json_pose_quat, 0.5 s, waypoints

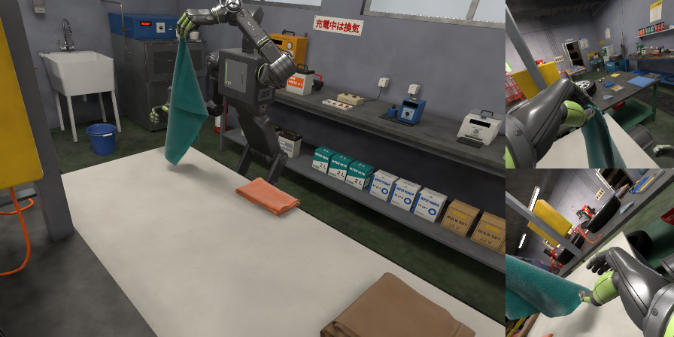R 423 -171 993, 27 96 -4, 96 -27 3, 46, tips 15 16 124, 21 77 125, 4 78 126, -12 79 122, -27 81 110. L 453 66 1409, 30 -53 -79, -88 16 -45, 0, tips 15 -45 122, 21 -55 125, 4 -55 124, -12 -50 122, -27 -52 109. Base. Camera 1216 1193 1549, -65 -59 -47, -70 71 8
{"right": {"position": [0.423, -0.171, 0.993], "rotation": [0.410, -0.566, -0.444, -0.561], "gripper": 0.046, "thumb": [0.015, 0.016, 0.124], "index": [0.021, 0.077, 0.125], "middle": [0.004, 0.078, 0.126], "ring": [-0.012, 0.079, 0.122], "little": [-0.027, 0.081, 0.110]}, "left": {"position": [0.453, 0.066, 1.409], "rotation": [0.038, 0.561, -0.762, 0.322], "gripper": 0.000, "thumb": [0.015, -0.045, 0.122], "index": [0.021, -0.055, 0.125], "middle": [0.004, -0.055, 0.124], "ring": [-0.012, -0.050, 0.122], "little": [-0.027, -0.052, 0.109]}, "base": [0.000, 0.000, 0.000]}

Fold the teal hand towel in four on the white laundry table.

{"right": {"index": [0.021, 0.078, 0.125], "middle": [0.003, 0.078, 0.126]}, "left": {"position": [0.452, 0.066, 1.410], "rotation": [0.042, 0.556, -0.764, 0.324], "thumb": [0.021, -0.081, 0.099], "index": [0.019, -0.033, 0.113], "middle": [0.004, -0.047, 0.120], "ring": [-0.012, -0.052, 0.122], "little": [-0.027, -0.053, 0.109]}, "base": [0.001, 0.001, 0.000]}
